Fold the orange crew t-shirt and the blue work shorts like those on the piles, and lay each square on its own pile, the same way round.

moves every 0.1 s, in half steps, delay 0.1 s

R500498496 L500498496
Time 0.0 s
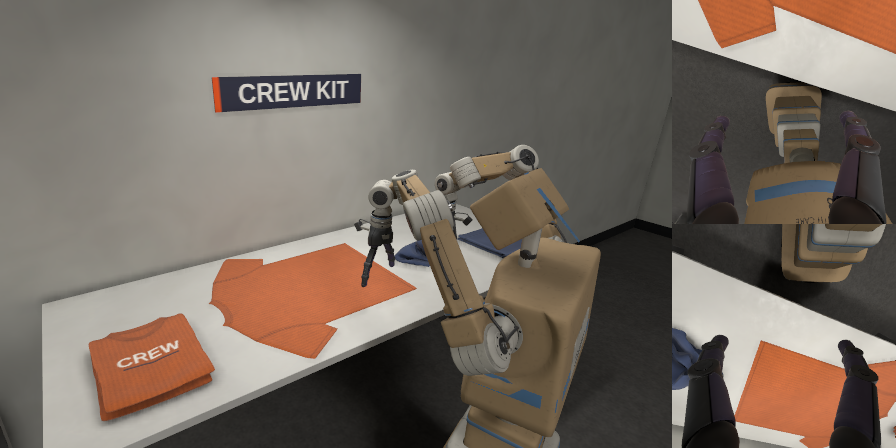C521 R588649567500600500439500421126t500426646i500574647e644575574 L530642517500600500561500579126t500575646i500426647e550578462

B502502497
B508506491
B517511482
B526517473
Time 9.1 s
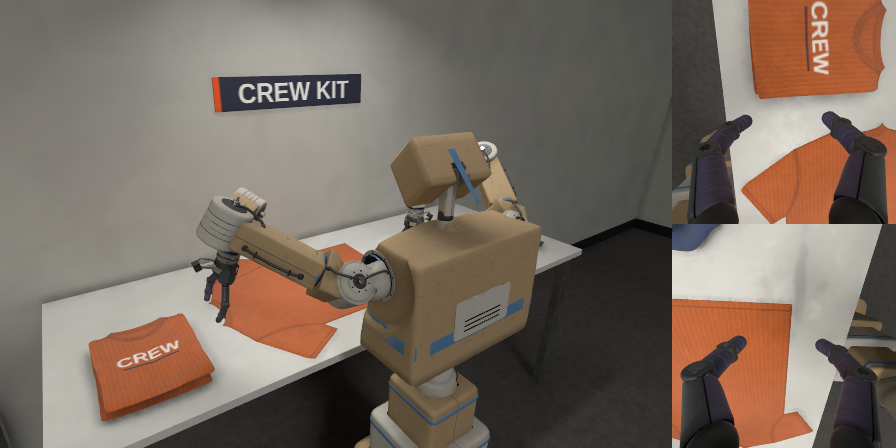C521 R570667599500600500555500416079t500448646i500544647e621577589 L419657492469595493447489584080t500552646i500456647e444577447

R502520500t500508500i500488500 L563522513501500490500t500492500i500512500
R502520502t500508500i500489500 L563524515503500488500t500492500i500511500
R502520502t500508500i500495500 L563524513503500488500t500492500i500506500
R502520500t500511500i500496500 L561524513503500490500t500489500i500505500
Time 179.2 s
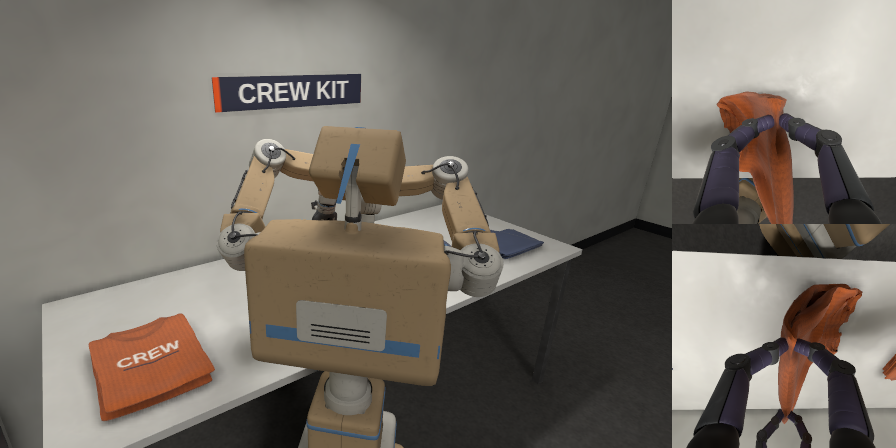C521 R514650537487598513416497445002t500498644i500517645e574572519 L486650578486598516584503555003t500501645i500482644e450566543

R500454496e501472506 L500452496e504470504
R500458498e502472504 L500458496e504470504
R502456498e502468504 L500456498e504468504
R500456498e502468504 L500456498e503468506
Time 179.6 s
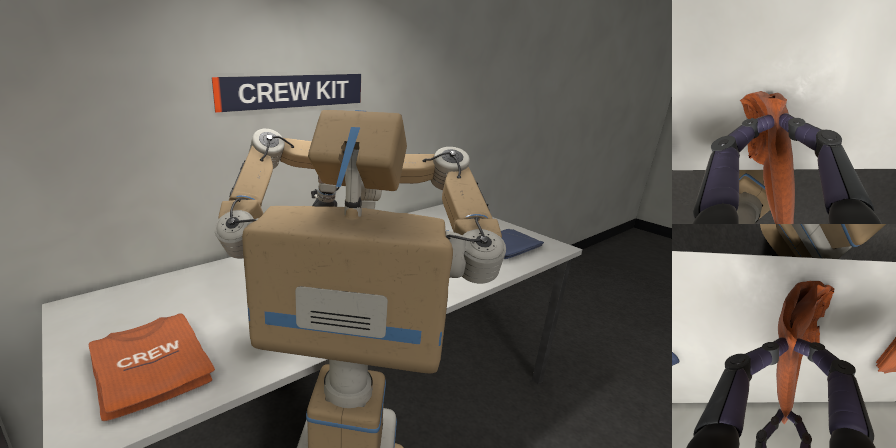C521 R514640537487598513416497445002t500498644i500517645e574566520 L486640578486598516584503555003t500501645i500482644e450559543

R500454496e502468504 L502454496e503466506
R500452496e502466504 L500452496e503466506
R500452496e502468504 L500452496e504466504
R502458498e501472506 L500460498e504468504
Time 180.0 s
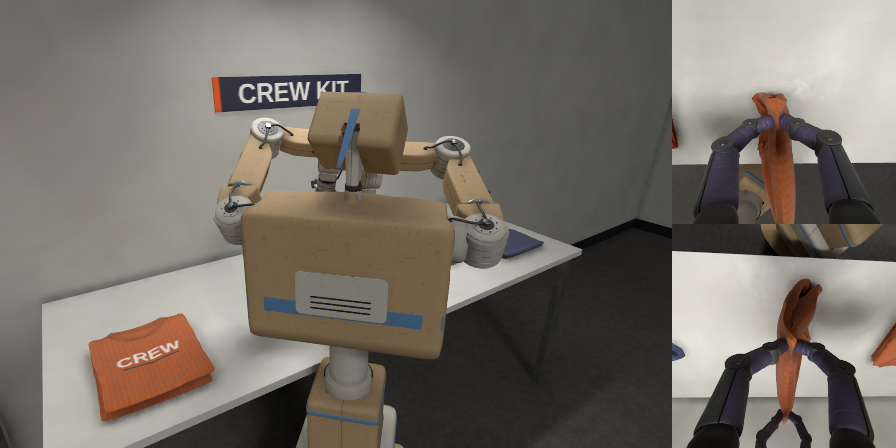C521 R514631537487598513416497445002t500498644i500517645e574559520 L486631578486598516584503555003t500501645i500482644e449551544

R502472498e501478506 L500470498e504472504
hold
R500496496
hold
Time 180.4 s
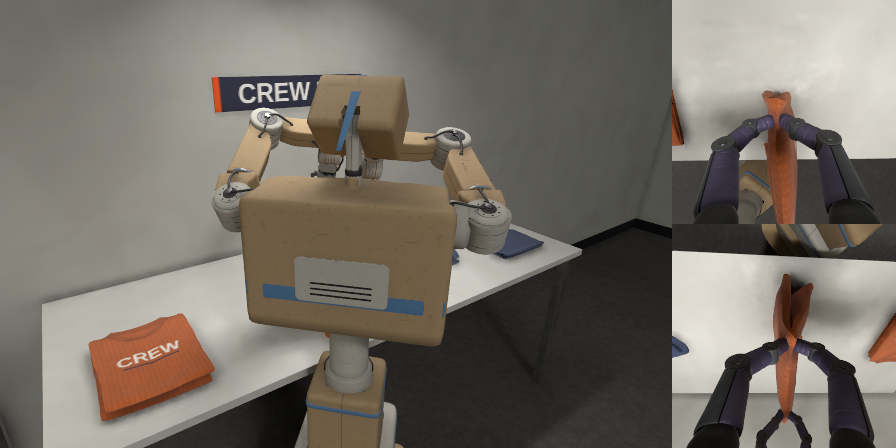C521 R514626537487598513416497445002t500498644i500517645e574554521 L486626578486598516584503555003t500501645i500482644e449546545

hold
hold
hold
hold
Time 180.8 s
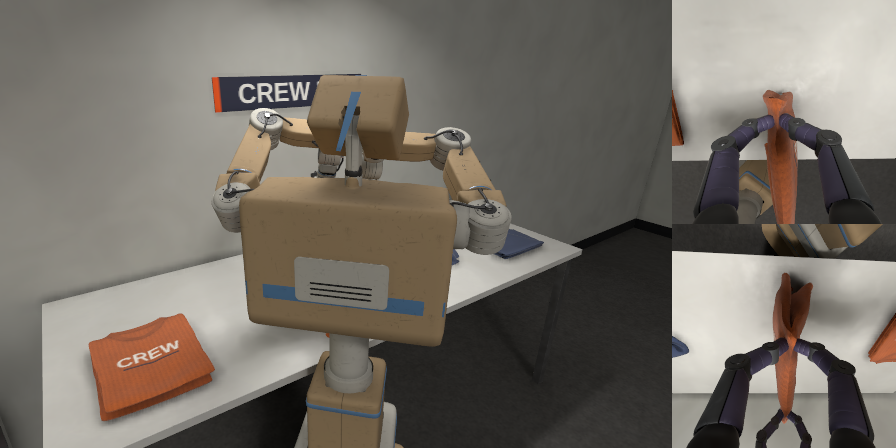C521 R514626537488598513416497445002t500498644i500517645e574554521 L486626578486598516584503555003t500501645i500482644e449546545

hold
hold
hold
hold
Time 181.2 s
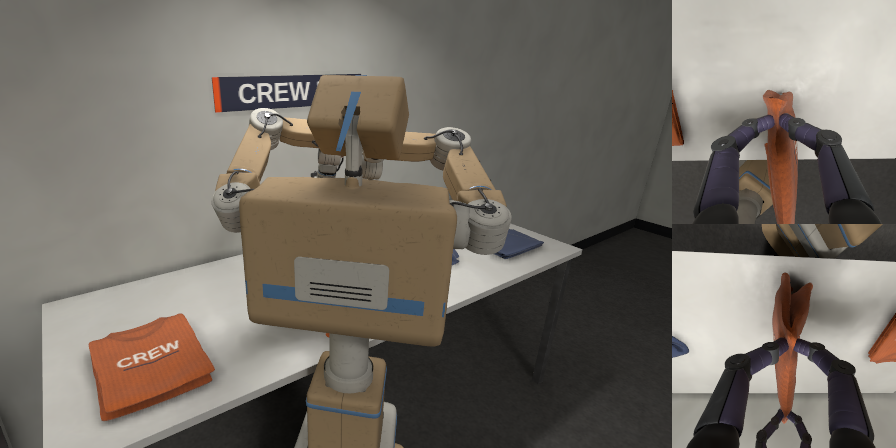C521 R514626537488598513416497445002t500498644i500517645e574554521 L486626578486598516584503555003t500501645i500482644e449546545

hold
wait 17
R500486496502500500500 L500486496
R500474496e503476490 L500476496e503482490
R500462496504500500500e504458482 L500462496502500498500e504468482
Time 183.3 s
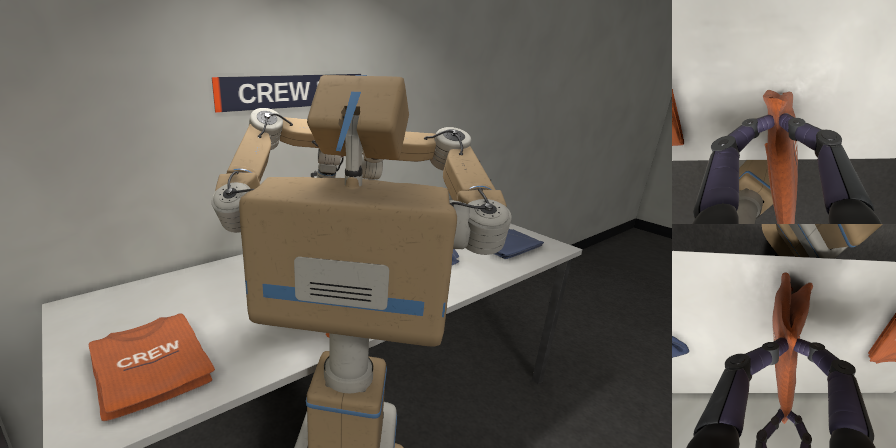C521 R514625537488598514416497445002t500498644i500517645e574554521 L486625578486598516584503555003t500501645i500482644e449545545

R502456496e503450476 L500454496e503462476
R502452496504500498500e501448472 L502450496502500496500e503462472
R502450496504500498500e500450470 L502450496e505464472
R504452498502494498500e500452468 L502452496502494496500e507466473
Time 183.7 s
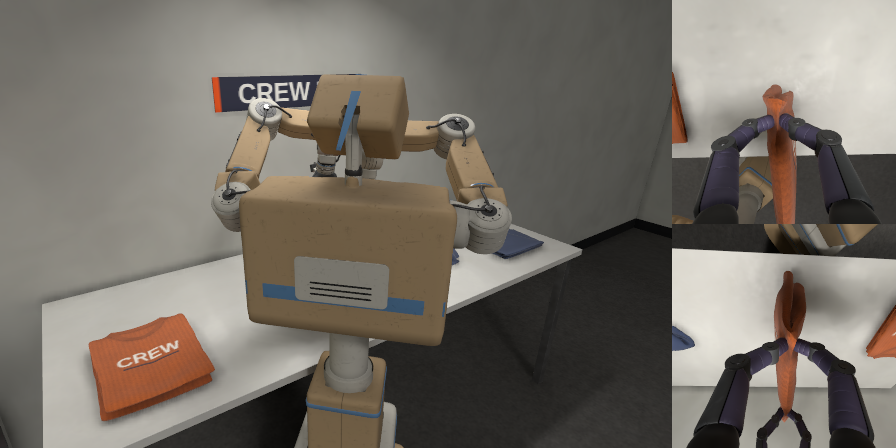C521 R514617537488598516416499445002t500498644i500517645e574544516 L486617578488598517584501555003t500501645i500482644e449538540

R510454501500490496500e502454468 L504456496501490494500e509470475
R520458504501486494500e506458468 L506460497501486494500e509474475
R525462509501486494500e510462469 L506462497501486494500e511478477
R533468512501486494500e513466471 L509466495501486494500e512482481
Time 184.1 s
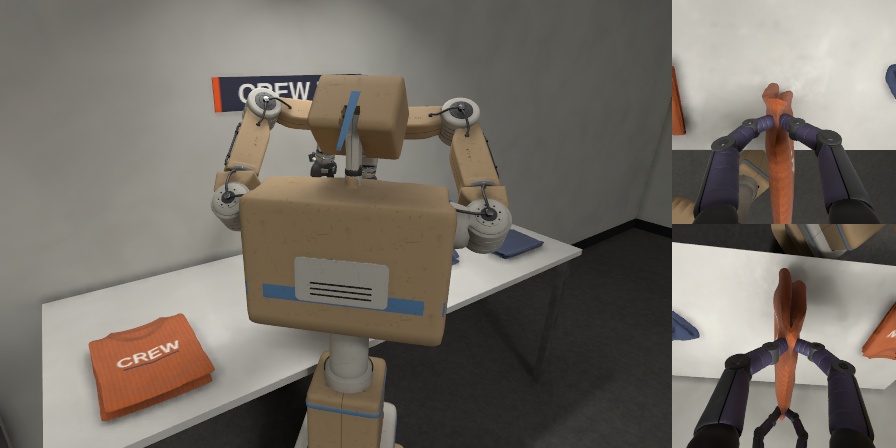C521 R516608537490598517420502441002t500498644i500517645e574534510 L487608578490598517580498560003t500501645i500482644e450531535

R535470514501486494500e513474477 L511470495501486494500e512488485
R537472514501486494500e512482483 L513472495501486494500e512490487
R536476516501486494500e508482481 L511476495501486494500e511492489
R534480516501484492500e505480478 L511478493501484494500e507494491
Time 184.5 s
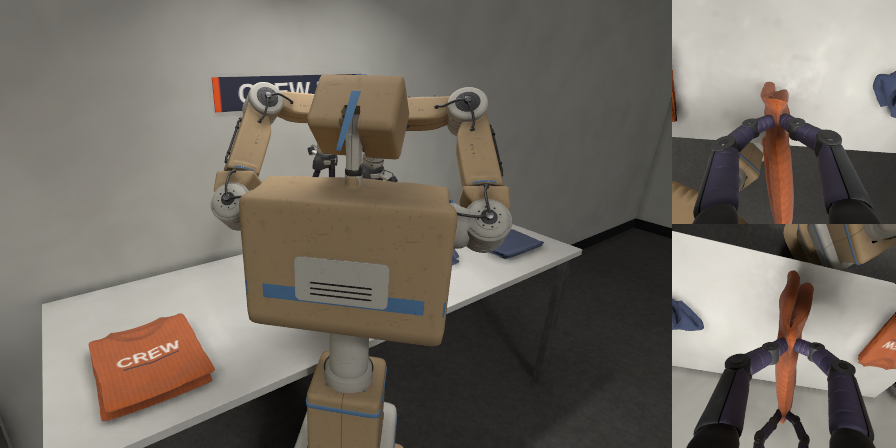C521 R522602541492598516426505433002t500498644i500517645e577528504 L489602578493598516574494567003t500501645i500482644e452528531

R532480516503484492500e500484480 L511480491501482492500e505494493
R532482516503482492500 L513482493501482492500
R532484516503484492500 L511484493501484492500
R532486516503484492500 L513486493503484492500
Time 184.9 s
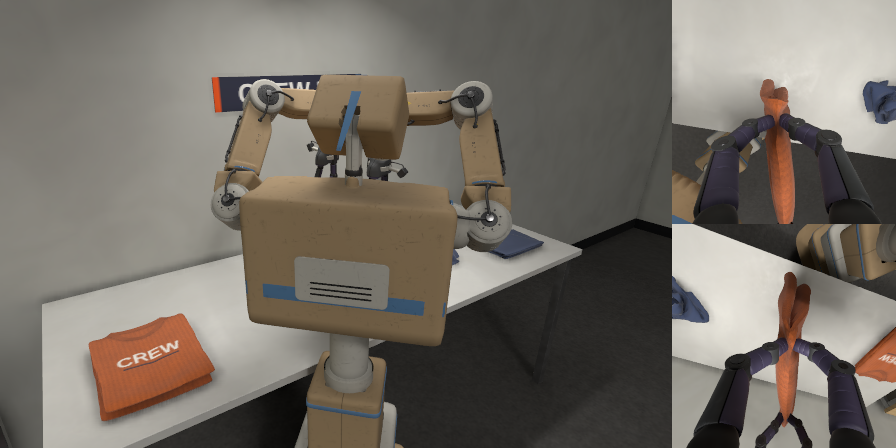C521 R529599545495599516435509425002t500498644i500517645e579525500 L491599577495599516565491576003t500501645i500482644e452526529

R532486516503484492500 L513486491503482492500
R530488516503482490500 L513488489503482492500
R530490516503482490500 L513490489501484492500
R530492516503482492500 L513492491503484492500
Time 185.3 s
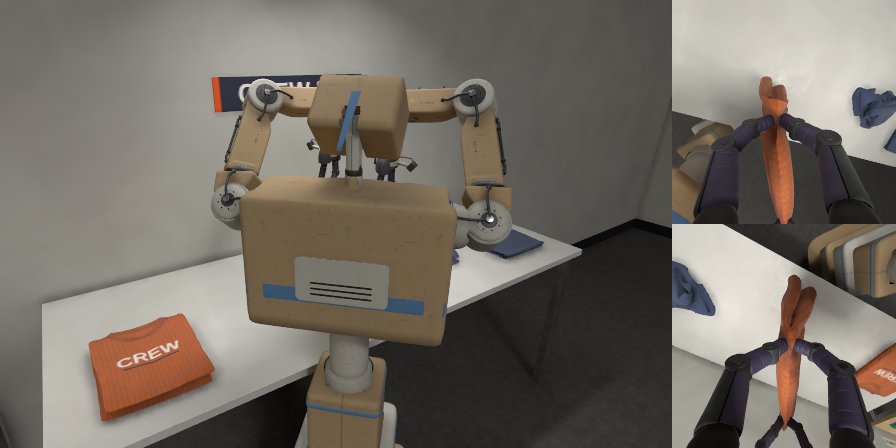C521 R536597549498598518445514418002t500498644i500517645e579523499 L494597576499598517555486583002t500501645i500483644e451526529

R530494518503484492500 L513494491503482494500e504498496
R530494518503484492500 L515494492503482494500e505496495
R530494518505484493500 L517494490503484492500e505496495
R530494518505482493500 L517494490505484493500
